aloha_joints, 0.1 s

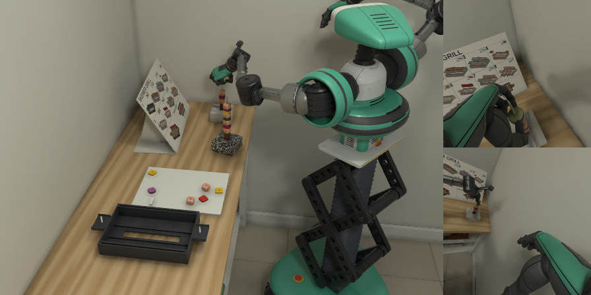R joints 22 117 26 130 114 -78 48, 329 -239 476, 0 0 -100, 100 0 0, 96, tips 15 -12 123, 21 106 124, 4 106 125, -13 107 122, -28 104 102. L joints 80 13 -78 57 41 -68 96, 700 55 185, 20 -32 -93, -77 -64 5, 16, tips 18 -26 106, 19 -68 108, 6 -45 62, -10 -43 56, -22 -42 51. Torso joints 325. Base. Camera -817 1378 1182, 63 -54 -56, -66 -75 -1
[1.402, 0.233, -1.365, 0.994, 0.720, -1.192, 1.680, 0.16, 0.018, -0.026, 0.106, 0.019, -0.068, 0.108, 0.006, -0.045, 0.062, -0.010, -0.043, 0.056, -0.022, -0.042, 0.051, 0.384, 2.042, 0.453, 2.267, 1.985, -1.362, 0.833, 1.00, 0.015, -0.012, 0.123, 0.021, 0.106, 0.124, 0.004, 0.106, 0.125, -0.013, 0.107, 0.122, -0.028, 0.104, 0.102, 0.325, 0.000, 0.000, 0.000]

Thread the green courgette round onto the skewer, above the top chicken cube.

[1.375, 0.219, -1.370, 0.961, 0.710, -1.164, 1.680, 0.01, 0.019, -0.042, 0.099, 0.020, -0.052, 0.100, 0.006, -0.045, 0.063, -0.011, -0.043, 0.056, -0.022, -0.042, 0.050, 0.380, 2.045, 0.455, 2.264, 1.986, -1.360, 0.832, 1.00, 0.015, -0.012, 0.123, 0.021, 0.106, 0.124, 0.004, 0.106, 0.125, -0.013, 0.107, 0.122, -0.028, 0.104, 0.102, 0.324, 0.000, 0.000, 0.000]
